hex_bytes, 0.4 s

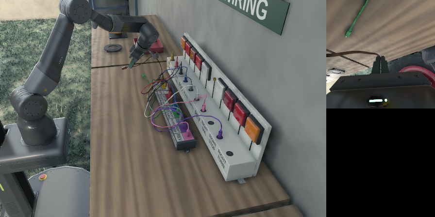R -174 616 1275, -49 86 16, -31 0 -95, 3. Base. Camera 1520, 0 58 82, 100 0 0

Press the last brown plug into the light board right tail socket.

7C59E0B538D7625953FEC800800800
